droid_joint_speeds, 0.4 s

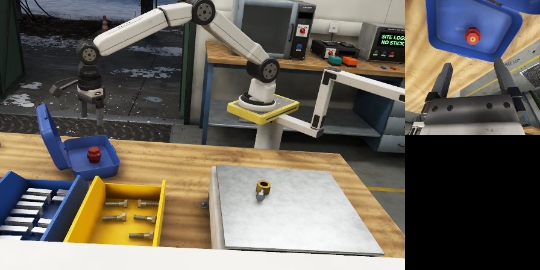R joints 21 50 65 0 65 -26, 656 -208 1034, 0 0 -100, 9 -100 0, 68. Camera 1117 640 1441, -68 -60 -43, -69 72 8

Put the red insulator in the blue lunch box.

[0.00, -0.01, -0.01, 0.00, 0.02, 0.00, 0.00]
